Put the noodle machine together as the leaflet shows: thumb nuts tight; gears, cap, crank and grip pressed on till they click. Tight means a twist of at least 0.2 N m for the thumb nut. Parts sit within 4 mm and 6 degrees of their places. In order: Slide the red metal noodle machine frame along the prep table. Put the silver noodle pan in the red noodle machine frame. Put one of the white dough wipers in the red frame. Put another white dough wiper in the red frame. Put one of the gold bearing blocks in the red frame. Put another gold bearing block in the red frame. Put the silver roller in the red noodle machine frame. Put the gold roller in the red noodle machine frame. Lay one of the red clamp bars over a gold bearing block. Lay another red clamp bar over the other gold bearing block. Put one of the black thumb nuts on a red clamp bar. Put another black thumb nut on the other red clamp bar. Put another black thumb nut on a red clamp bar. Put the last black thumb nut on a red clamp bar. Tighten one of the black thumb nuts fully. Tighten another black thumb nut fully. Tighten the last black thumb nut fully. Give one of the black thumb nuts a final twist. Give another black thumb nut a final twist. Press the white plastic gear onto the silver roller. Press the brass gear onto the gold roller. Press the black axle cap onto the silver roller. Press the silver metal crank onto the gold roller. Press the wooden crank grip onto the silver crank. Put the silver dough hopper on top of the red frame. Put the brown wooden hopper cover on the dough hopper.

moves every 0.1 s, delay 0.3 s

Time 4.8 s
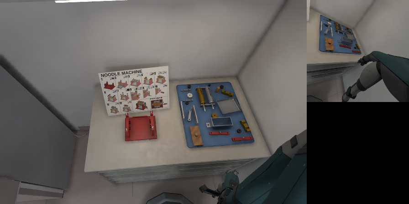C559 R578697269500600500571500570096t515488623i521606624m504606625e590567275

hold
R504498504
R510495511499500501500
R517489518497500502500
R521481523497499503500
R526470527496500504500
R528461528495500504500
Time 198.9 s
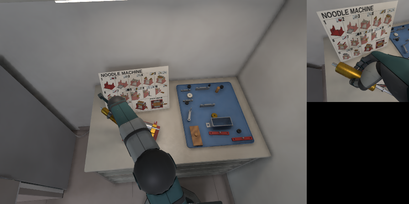C559 R450699354439578490555551566029t515525624i523568625m506569625e505604268

B550500500
R499499500 B555500500
B554500500
B547500499
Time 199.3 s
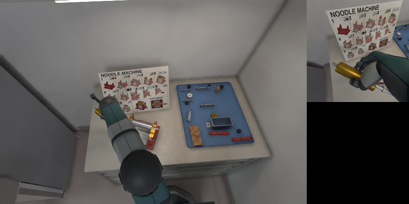C559 R436699354439578490555551566029t515525624i523568625m506569625e491604267

B535500499
B518500500
hold
hold
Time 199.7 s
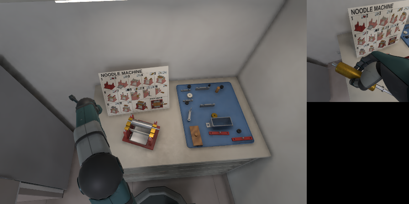C559 R417700353439579490555551566029t515525624i523568625m506569625e471604266

hold
hold
hold
hold
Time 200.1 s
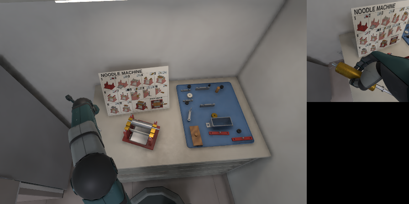C559 R416699353439578490555551566029t515525624i523568625m506569625e470604266

R510499500507496501500
R519499500515492502500
R530499500520491501500
R538499499521492500500
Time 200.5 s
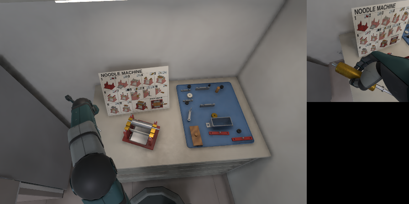C559 R418700353438579493552547571029t515525624i523568625m506569625e471603265

R546501499523493498500
R552502497525495497500t504539484
R555503494527496495500
R556504492527497492500
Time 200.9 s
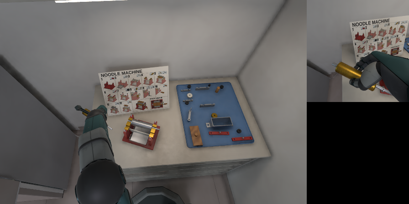C559 R432700354439579508544525586029t515525624i523568625m506568625e479597259

R555505490527498490500
R554507488527500488500
R552509486526501487500
R549512485526502485500
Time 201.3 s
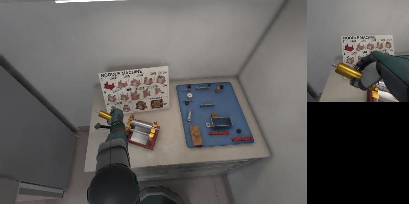C559 R455702351446576535540486591029t513524624i523568625m506568625e486595258

R545515484526503484500
R540518484525504483500
R531521486523504484500
R522524488519504485500t507540483
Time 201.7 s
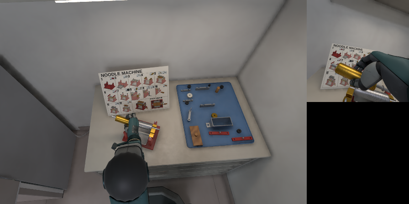C559 R478707345465565567533442574029t513524624i523567625m506568625e491602269

R512523493513502490500
R505519497507501495500
R501510499
hold
